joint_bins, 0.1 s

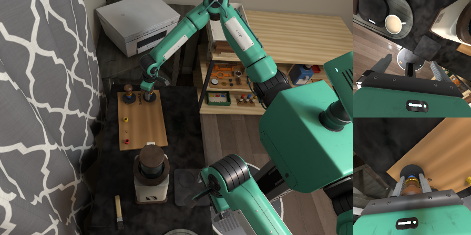R joints -32 118 1 101 -69 54 53, 492 -553 40, 0 0 -100, 64 76 0, 38. L joints 113 29 -88 106 -67 97 -101, 496 71 290, 0 0 -100, 0 -100 0, 110. Torso joints 630. Camera 717 192 1000, -27 -49 -83, -93 35 10

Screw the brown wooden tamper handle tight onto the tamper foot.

127 134 124 128 134 123 168 68 128 128 128 128 128 128 128 255 128
